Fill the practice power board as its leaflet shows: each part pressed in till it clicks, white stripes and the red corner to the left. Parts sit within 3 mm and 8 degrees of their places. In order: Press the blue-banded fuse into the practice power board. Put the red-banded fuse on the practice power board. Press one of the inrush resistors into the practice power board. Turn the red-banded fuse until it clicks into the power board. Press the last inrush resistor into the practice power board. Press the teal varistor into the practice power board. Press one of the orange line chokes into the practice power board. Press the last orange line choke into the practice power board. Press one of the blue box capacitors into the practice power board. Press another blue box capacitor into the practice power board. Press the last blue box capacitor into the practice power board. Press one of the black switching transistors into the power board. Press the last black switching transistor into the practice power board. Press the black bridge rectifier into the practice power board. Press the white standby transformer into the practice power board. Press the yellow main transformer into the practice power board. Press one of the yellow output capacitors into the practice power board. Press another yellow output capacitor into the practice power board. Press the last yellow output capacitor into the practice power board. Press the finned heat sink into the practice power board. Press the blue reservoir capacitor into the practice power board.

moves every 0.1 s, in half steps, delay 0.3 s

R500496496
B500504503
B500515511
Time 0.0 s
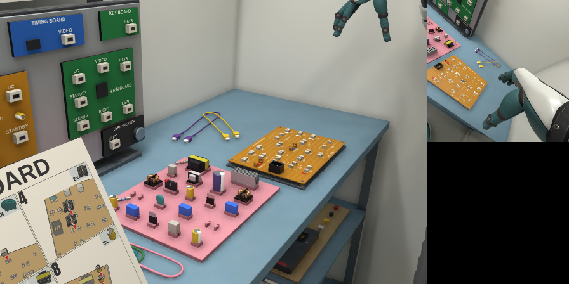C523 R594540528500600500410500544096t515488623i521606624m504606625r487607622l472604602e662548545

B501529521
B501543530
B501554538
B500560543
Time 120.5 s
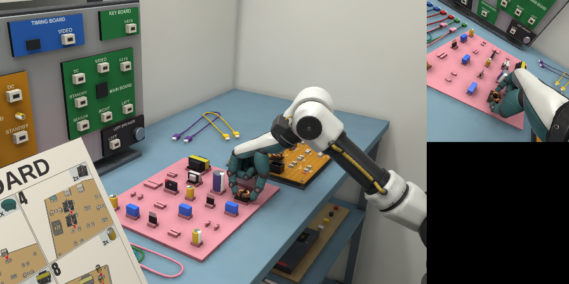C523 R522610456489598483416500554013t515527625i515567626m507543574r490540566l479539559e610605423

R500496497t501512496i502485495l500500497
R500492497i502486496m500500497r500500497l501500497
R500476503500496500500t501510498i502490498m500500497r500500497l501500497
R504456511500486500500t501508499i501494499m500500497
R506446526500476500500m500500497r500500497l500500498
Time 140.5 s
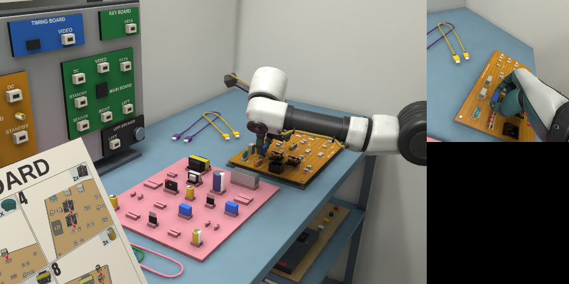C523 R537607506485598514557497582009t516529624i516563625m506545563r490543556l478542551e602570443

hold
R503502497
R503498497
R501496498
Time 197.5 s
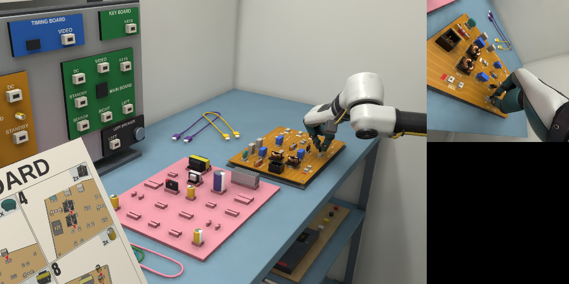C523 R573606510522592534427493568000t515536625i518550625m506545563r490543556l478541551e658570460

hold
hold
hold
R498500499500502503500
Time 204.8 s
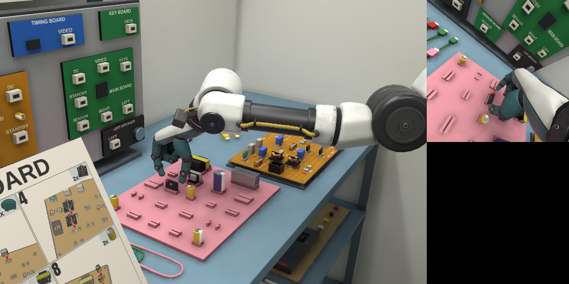C523 R484605463500600499416501555025t515519624i515575625m506544574r490540566l479539559e581557426

R503516497
R501510498
R501504498
hold
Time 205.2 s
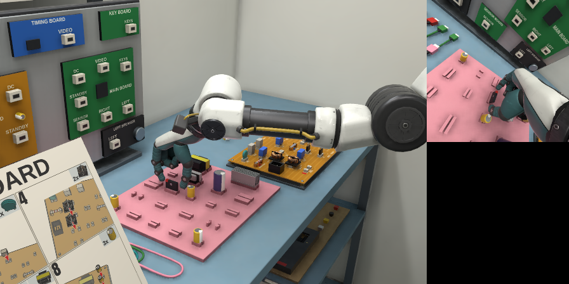C523 R484609463500600499416501554026t515519624i515575625m506544574r490540566l479539559e581557426

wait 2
Rt500505500i500495500
hold
Rt500505500
Rt500504500i500495500
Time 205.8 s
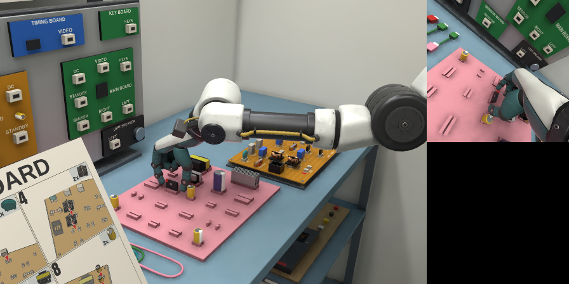C523 R484610463500600499416501555025t515519624i515575625m506544574r490540566l479539559e581557427

Rt500503500i500495500
Rt500503500
Rt500499500i500499500
Rt500504499i500495499m500500499r500500499
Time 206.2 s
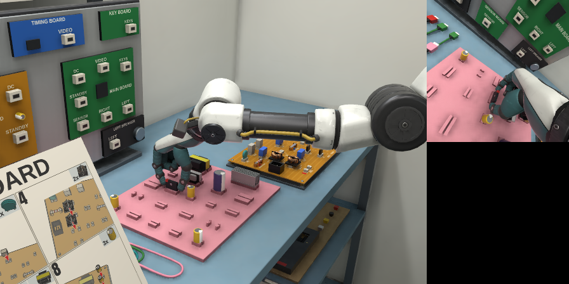C523 R484610463500600499416501555016t515525624i515568626m506544574r490540566l479539559e581557427

Rt501509498i501490497m500500497r500500497l500500498
Rt501513497i501487496l501500497
Rm500500497r500500497
Rt501514497m500500497r500500497l501501498
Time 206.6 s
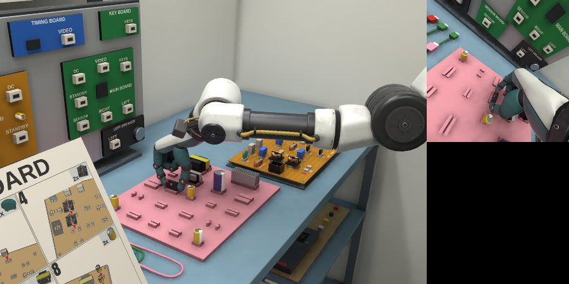C523 R484610463500600499416501555015t515525624i515567625m507544573r490540565l479539559e581557427

R503494497m500500497r500500497l500500498
R503490497m500500497r500500497l500500498
R504478498500498500500t501513497m500500497r500500497l500500498
R510460501500492500500
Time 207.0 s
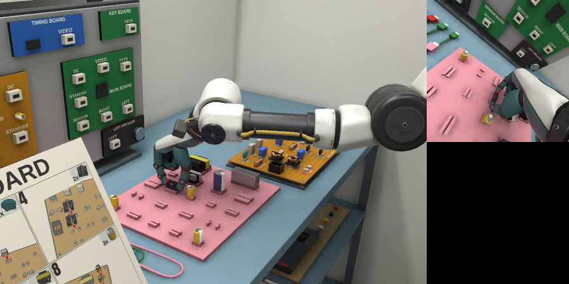C523 R484610463500600499416501555014t515526624i515566625m507544569r490540561l479540556e581557427

R528448508500482500500m500500497r500501497l500501498
R548448515500472500500
R561456521500466500500m500500497l500501498
R567468520500464500500
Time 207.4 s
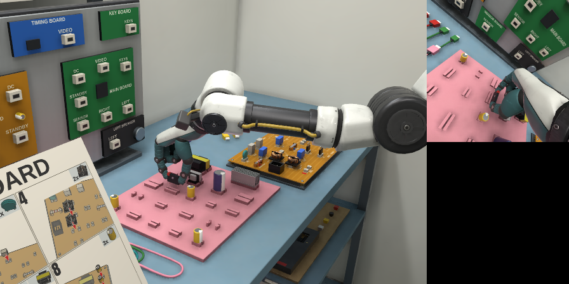C523 R486604464500600499413501550014t515526624i515566625m507544566r490540559l479540554e583559427

R568478521500462500500t500513497m500501498r499501499
R567488520500462500500
R567490520500462500500
R567494520500462497500r500502499l500501499
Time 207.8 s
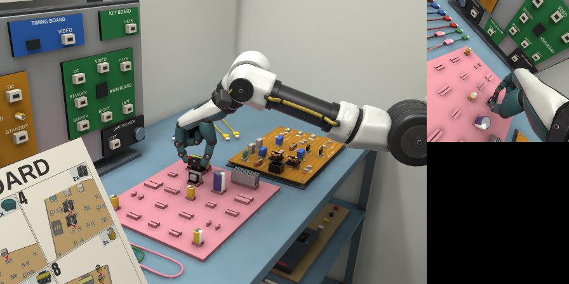C523 R499597468500600500404500527014t515526624i515566625m507544563r490541557l478541552e594567434

R568494521498460499500
R568496521500462500500
R568498521500462500500
R567498520498462499500
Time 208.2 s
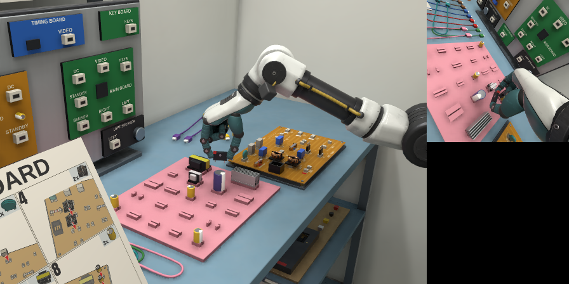C523 R512596473500600500400500500014t514526624i515566625m507545563r490543556l478542551e607571445

R567498520498462499500
R566498522498462499500
R567498523500462500500
R566496522499464502500
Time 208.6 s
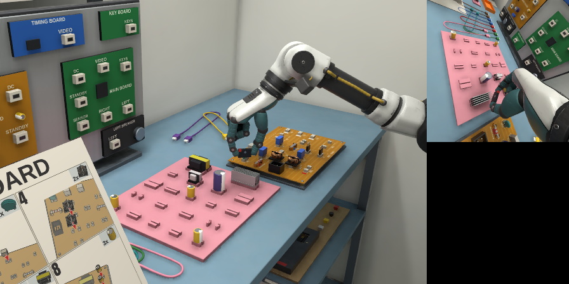C523 R526596477500600501404500474014t514526624i515566625m507545563r490543556l478542551e620570459

R567498520497464500500
R568500521498464499500
R567502523498462499500
R567504523500462500500
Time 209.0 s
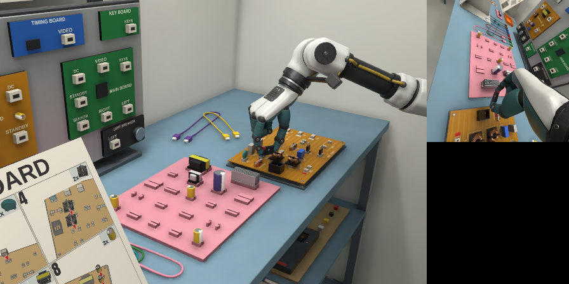C523 R539596481500600501414500449014t514526624i515566625m507545563r490543556l478542551e634562475

R566510522500464500500
R566518522500464500500
R555528518498468499500
R539536512498474499500
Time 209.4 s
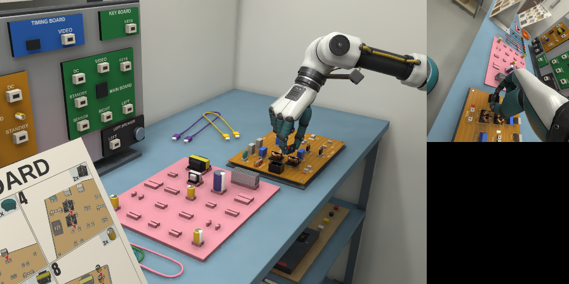C523 R553598486500600501430500428014t514526624i515566625m507545563r490543556l478542551e645551486

R523532504498484499500
R508514499
hold
hold
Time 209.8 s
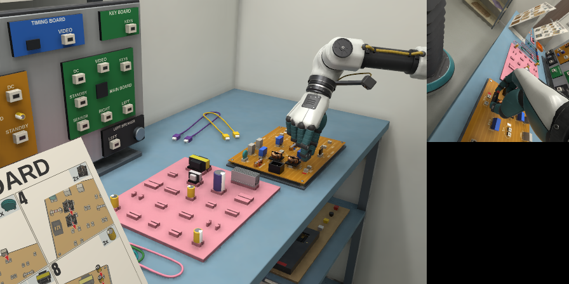C523 R562605489500600500444500417014t514526624i515566625m507545563r490543556l478542551e648548488

R501498498
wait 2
R498500499500500497500
R497502497
R497502497500502497500
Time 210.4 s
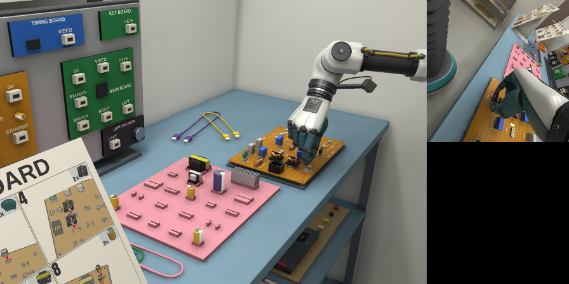C523 R562605489500600500445500417014t514526624i515566625m507545563r490543556l478542551e648548488

R500502497
R501502498
R501502498
R500502497
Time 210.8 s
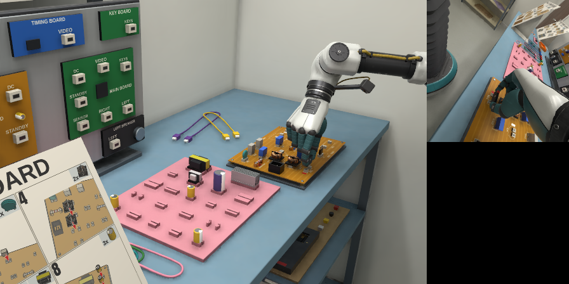C523 R562606489502600499444501417014t514526624i515566625m507545563r490543556l478542551e647550487

hold
hold
R500498500
hold
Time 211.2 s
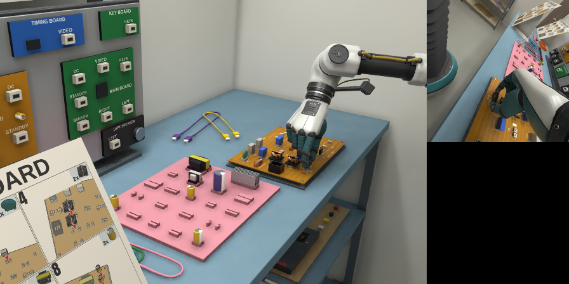C523 R562607489502600499444501417014t514526624i515566625m507545563r490543556l478542551e647550486

hold
R500496497
hold
R500500497
